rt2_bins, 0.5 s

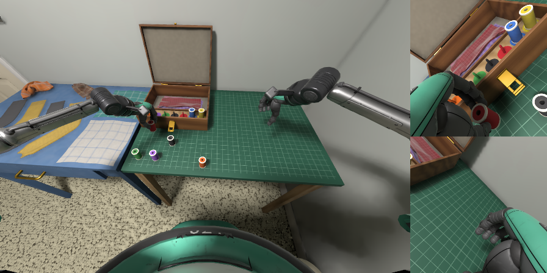R 504 -239 174, 1 0 -100, 99 14 1, 60, tips 15 9 124, 21 84 125, 4 85 126, -13 85 122, -28 87 110. L 525 240 106, 1 0 -100, -96 28 -1, 21, tips 15 -28 124, 24 -64 126, 6 -63 125, -10 -42 56, -22 -42 51. Base. Head 0 48. Camera 108 0 547, 61 0 -79, 0 -100 0

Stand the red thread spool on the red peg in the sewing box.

0 128 128 128 128 128 128 95 128 128 128 128 128 128 128 128 128 128 128 128 128 128 128 155 95 153 127 125 143 238 128 127 128 128 128 128 128 128 128 128 127 127 128 128 128 128 128 128 128 128
